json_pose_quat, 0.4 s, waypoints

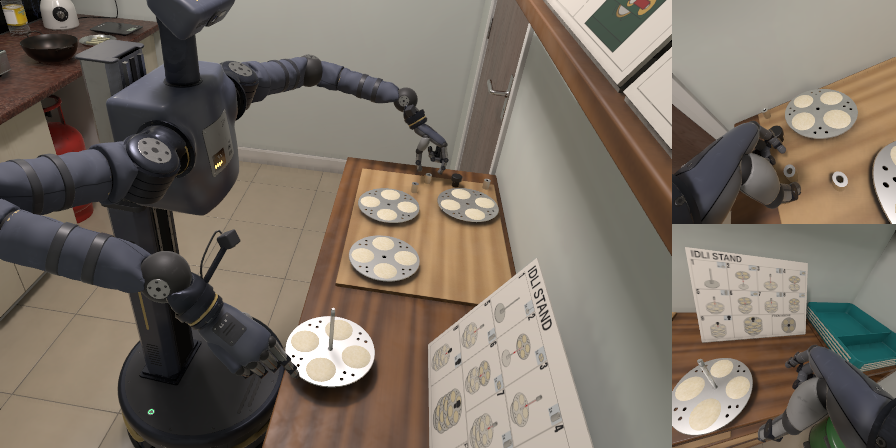R 387 -447 957, 22 39 -89, 88 -48 0, 64, tips 17 -8 124, 15 99 126, 6 44 74, -10 40 66, -21 38 55. L 604 439 861, 2 -35 -94, -100 -5 0, 30, tips 15 -16 125, 15 -78 125, 6 -44 74, -10 -40 66, -21 -39 60. Base. Camera 573 -967 1617, -14 80 -58, 98 21 5
{"right": {"position": [0.387, -0.447, 0.957], "rotation": [0.116, -0.837, -0.495, -0.201], "gripper": 0.064, "thumb": [0.017, -0.008, 0.124], "index": [0.015, 0.099, 0.126], "middle": [0.006, 0.044, 0.074], "ring": [-0.010, 0.040, 0.066], "little": [-0.021, 0.038, 0.055]}, "left": {"position": [0.604, 0.439, 0.861], "rotation": [0.122, 0.713, -0.678, 0.129], "gripper": 0.030, "thumb": [0.015, -0.016, 0.125], "index": [0.015, -0.078, 0.125], "middle": [0.006, -0.044, 0.074], "ring": [-0.010, -0.040, 0.066], "little": [-0.021, -0.039, 0.060]}, "base": [0.000, 0.000, 0.000]}

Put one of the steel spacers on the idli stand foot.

{"right": {"position": [0.387, -0.447, 0.956], "gripper": 0.063, "thumb": [0.017, -0.007, 0.124], "index": [0.015, 0.100, 0.125]}, "left": {"position": [0.605, 0.441, 0.852], "rotation": [0.121, 0.714, -0.678, 0.128], "gripper": 0.027, "thumb": [0.015, -0.021, 0.125], "index": [0.015, -0.073, 0.125], "ring": [-0.010, -0.040, 0.067], "little": [-0.021, -0.039, 0.059]}}
